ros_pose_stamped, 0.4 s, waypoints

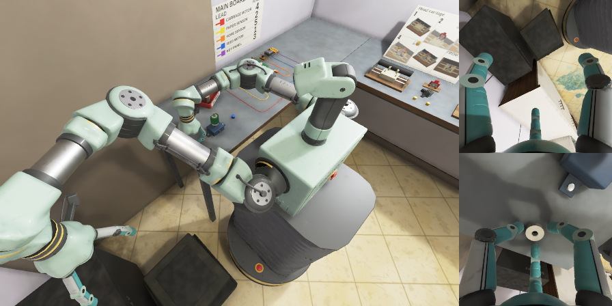R 474 140 23, -1 0 -100, -100 0 1, 45, tips 0 -31 147, 26 15 146, -26 15 146. L 165 589 278, 0 0 -100, 0 -100 0, 142, tips 0 82 147, 71 -41 147, -71 -41 147. Base. Camera -96 426 787, 43 -39 -81, -68 -74 -1
right_pose: {position: {x: 0.4738, y: 0.1405, z: 0.0226}, orientation: {x: 0.709, y: -0.705, z: -0.002, w: 0.002}}
right_gripper: {position: 0.0450}
right_thumb: {thumb_x: 0.0000, thumb_y: -0.0308, thumb_z: 0.1465}
right_index: {index_x: 0.0264, index_y: 0.0150, index_z: 0.1464}
right_middle: {middle_x: -0.0264, middle_y: 0.0149, middle_z: 0.1462}
left_pose: {position: {x: 0.1647, y: 0.5887, z: 0.2778}, orientation: {x: 1.000, y: 0.000, z: -0.001, w: 0.001}}
left_gripper: {position: 0.1421}
left_thumb: {thumb_x: 0.0000, thumb_y: 0.0820, thumb_z: 0.1466}
left_index: {index_x: 0.0711, index_y: -0.0410, index_z: 0.1465}
left_middle: {middle_x: -0.0711, middle_y: -0.0411, middle_z: 0.1465}
base: {forward: 0.0000, left: 0.0000, turn_left: 0.000}

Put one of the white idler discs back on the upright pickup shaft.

right_pose: {position: {x: 0.4741, y: 0.1408, z: 0.0139}, orientation: {x: 0.709, y: -0.705, z: -0.001, w: 0.001}}
right_gripper: {position: 0.0452}
right_thumb: {thumb_x: 0.0000, thumb_y: -0.0288, thumb_z: 0.1465}
right_index: {index_x: 0.0250, index_y: 0.0142, index_z: 0.1464}
right_middle: {middle_x: -0.0250, middle_y: 0.0145, middle_z: 0.1462}
left_pose: {position: {x: 0.1646, y: 0.5882, z: 0.2785}, orientation: {x: 1.000, y: 0.000, z: -0.001, w: 0.000}}
base: {forward: 0.0006, left: 0.0006, turn_left: 0.000}
